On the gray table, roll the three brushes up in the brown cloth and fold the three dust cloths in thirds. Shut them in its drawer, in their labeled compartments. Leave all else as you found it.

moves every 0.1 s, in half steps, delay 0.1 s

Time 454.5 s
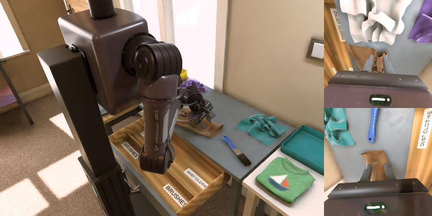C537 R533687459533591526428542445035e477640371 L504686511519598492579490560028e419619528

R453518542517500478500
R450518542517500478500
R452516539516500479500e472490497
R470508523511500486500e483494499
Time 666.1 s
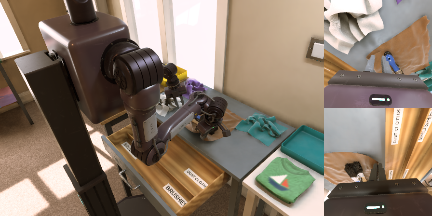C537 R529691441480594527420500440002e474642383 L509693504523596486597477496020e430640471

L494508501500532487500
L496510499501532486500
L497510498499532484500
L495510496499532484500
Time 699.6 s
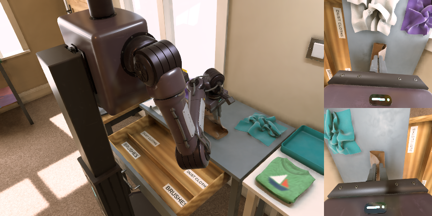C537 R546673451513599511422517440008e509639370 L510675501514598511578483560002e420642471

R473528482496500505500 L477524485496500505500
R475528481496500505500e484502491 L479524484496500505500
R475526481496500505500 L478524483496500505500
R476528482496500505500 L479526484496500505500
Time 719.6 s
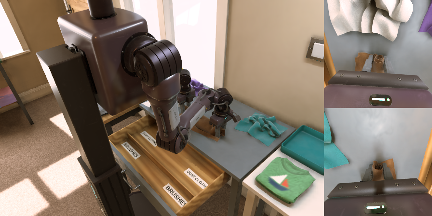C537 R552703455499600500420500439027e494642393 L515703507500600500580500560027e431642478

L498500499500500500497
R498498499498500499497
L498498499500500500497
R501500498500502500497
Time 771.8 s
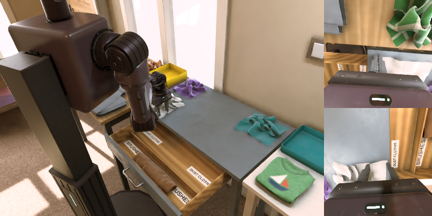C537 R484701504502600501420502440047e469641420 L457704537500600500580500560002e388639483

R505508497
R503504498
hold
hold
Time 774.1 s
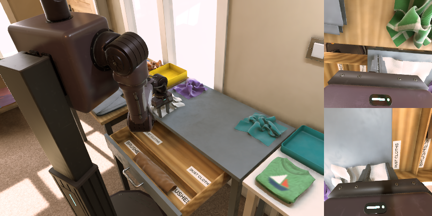C537 R485704504502600502420503440043e466641420 L457704537500600500580500560002e388639483

hold
R500504496500500500500
hold
R501502497500500500497
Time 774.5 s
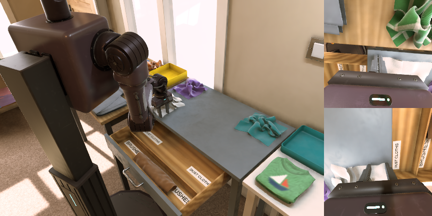C537 R485704504502600502420503440040e466641420 L457704537500600500580500560002e388639483

hold
R501502497500500500497
hold
R498504497500500500497
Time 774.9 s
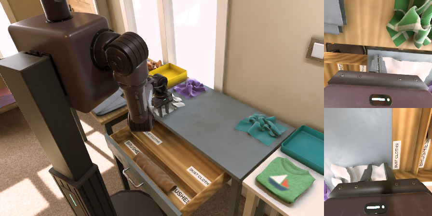C537 R485704504502600502420503440034e466641420 L457704537500600500580500560002e388639483

hold
R498504497500500500497
hold
R500502496498500501497
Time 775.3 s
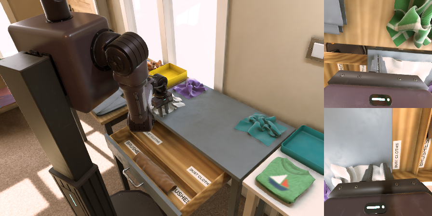C537 R485704504502600502420503440029e466641420 L457704537500600500580500560002e388639483

hold
R498504497500500500497
hold
R498504497500500500497
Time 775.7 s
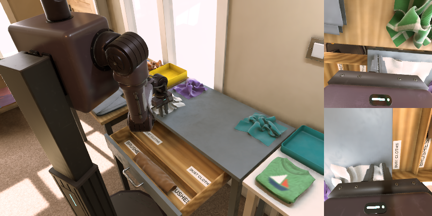C537 R485704504502600502420503440023e466641420 L457704537500600500580500560002e388639483

hold
R500504496497500499497
hold
R498504497500500500497
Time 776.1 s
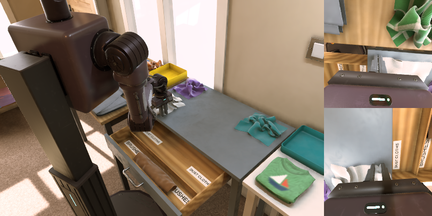C537 R485704505503600502420503440017e467641420 L457704537500600500580500560002e388639483

hold
R498504494498500501497
hold
R498504497498500501497
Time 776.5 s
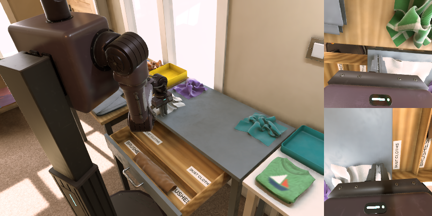C537 R485704504502600502420503440012e466641420 L457704537500600500580500560002e388639483

hold
R498504494500498500497
hold
R500504496498500501497
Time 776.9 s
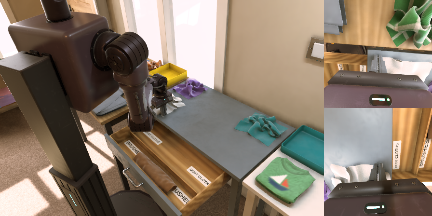C537 R485704504503600502421503439002e466641420 L457704537500600500580500560002e388639483

hold
hold
R500504496500500500500
hold
R500504496500500500508
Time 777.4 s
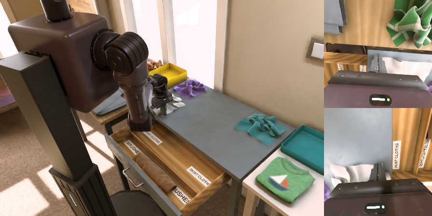C537 R485704504502600502420503440001e466641420 L457704537500600500580500560002e388639483

hold
hold
hold
hold
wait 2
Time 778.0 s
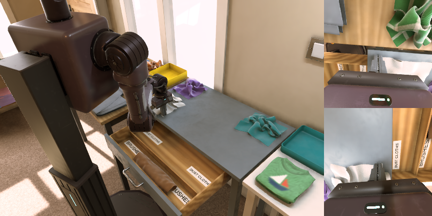C537 R485704504502600502420503440002e466641420 L457704537500600500580500560002e388639483

R500504496498500501508
hold
hold
R500504496499500498505
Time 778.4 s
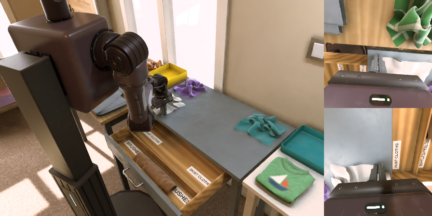C537 R485704504502600502420503439002e466641420 L457704537500600500580500560002e388639483

hold
hold
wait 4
R507486496502500499500 L502480499502500496500
R514468496504500495500 L507462500506500494500
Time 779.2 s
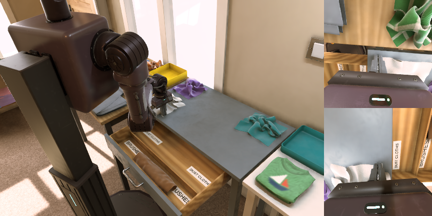C537 R485704504503600502420503439002e467641420 L457704537500600500580500560002e388639483

R518456498505500492500 L509454499507500493500
R518454498505502492500 L508456497506500494500
R518454498507502493500 L507456500505500492500
R518454498507500493500 L507454500506500491500
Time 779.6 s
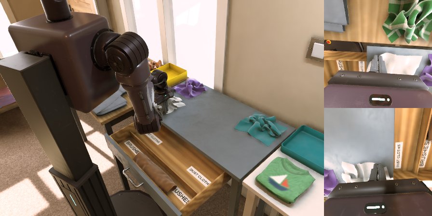C537 R489695504507600505420509440002e474641417 L459695537505600504580493560002e387640479

R521448496510494489500 L506448498511496488500
R526442496514490484500 L508440497514490484500
R526438493515490483500 L507438496515488483500
R527436495515490483500 L507438496517488482500
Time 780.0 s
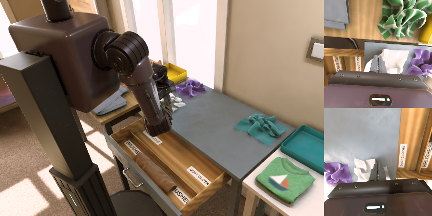C537 R494683504517597515425523438002e487640411 L461682537516598514575479563002e384641474

R527438495515488483500 L506438498517490482500
R527438495514488482500 L506438498516490480500
R526438496514488482500e553480486 L506436498518488479500
R527436497515490483500e546480487 L506436498519488481500
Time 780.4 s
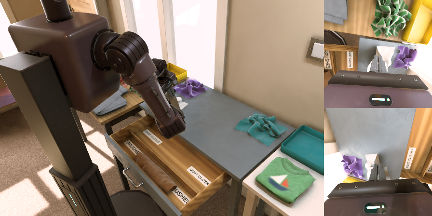C537 R500671503526593527433537436002e496637406 L462670537526593526567463565002e378642474

R521438499518490484500e536482482 L503438498518490484500
R517440504520490483500 L503436498520492483500
R513442506521490484500 L502436496520492483500
R513442506521492484500 L502436496521490484500
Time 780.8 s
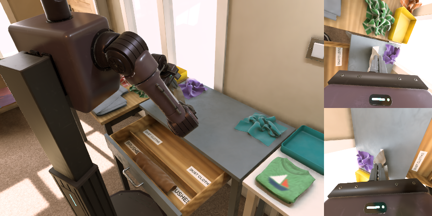C537 R505657503535584541444554437002e506632402 L464656536535584542555445563002e366640483

R514440503521492484500 L502436496521490484500
R514440503522490482500 L502436496520492483500
R514440503520490483500 L503436493520492483500
R512438504521492484500 L500436493521492484500
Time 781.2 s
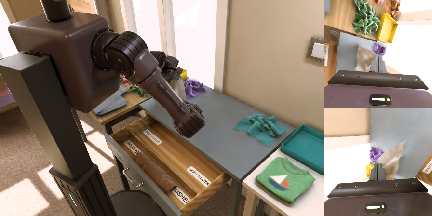C537 R509643504542570558458571444002e511628396 L465640536542569558541428556002e355626508

R512440504523492483500e473514472 L501436494521492484500
R511444503521492484500e463520467 L501442494519492486500
R506464498512496490500e476512477 L498464497511494491500
Re493504493
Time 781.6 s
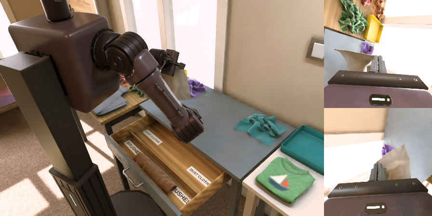C537 R512630505545556570469583453002e507630390 L465627535545555571530416546002e356610524

R497498499502500499500
hold
hold
hold
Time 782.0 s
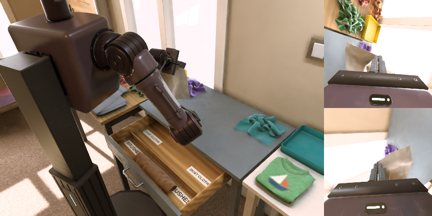C537 R512630505545555570470584454002e506630390 L465627535545555571529416546002e356610524

L499498498502500499500
hold
L499498498 B502497494
B508491481
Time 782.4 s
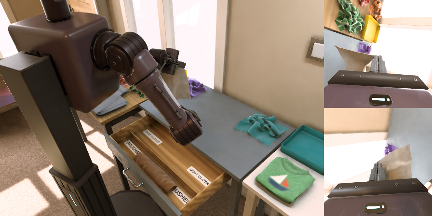C537 R512630505545555570470584454002e507630390 L465627535545554571529416546002e357609525

B514482464
B519474450
B523469440
B525467435
